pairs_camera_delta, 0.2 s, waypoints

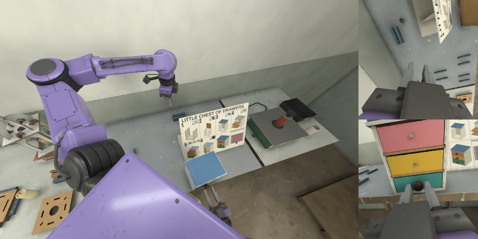R 157 379 636, -36 -76 54, 93 -33 16, 32. L -51 -90 610, 0 58 82, -21 80 -56, 24. Base. Camera 770, 0 -58 -82

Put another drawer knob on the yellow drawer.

R: position x=+27 y=+34 z=-43 rotation rx=+0.2 ry=+0.0 rz=+0.1 grip=-1 | L: position x=+0 y=+0 z=-1 rotation rx=+0.1 ry=+0.0 rz=+0.0
